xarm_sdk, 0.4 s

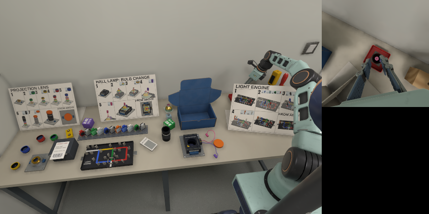R 747 -186 135, 28 22 -93, 67 -74 2, 33. Base. Camera -199 459 896, 73 -3 -68, -9 -99 -5
arm.set_servo_cartesian([746.5, -185.7, 134.8, 178.5, -20.9, 42.9])
arm.set_gripper_position(205)
base.move(0.0, 0.0, 0.0)

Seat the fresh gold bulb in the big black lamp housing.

arm.set_servo_cartesian([740.0, -139.3, 214.4, 172.9, -17.7, 51.3])
base.move(0.0, 0.1, 0.0)
